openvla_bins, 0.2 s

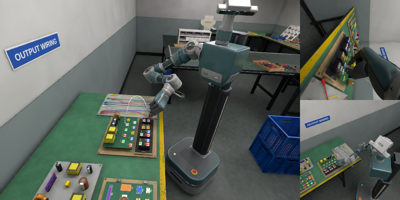R 4 76 881, -70 62 35, -5 45 -89, 0, tips 15 38 124, 16 58 125, 7 46 63, -10 43 56, -22 42 51. Base. Camera 1425, 5 -84 -54

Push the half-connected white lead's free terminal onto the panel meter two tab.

105 126 136 130 131 131 0 128 128 128 128 128 128 128 128 128 128 128 128 128 128 128 128 128 128
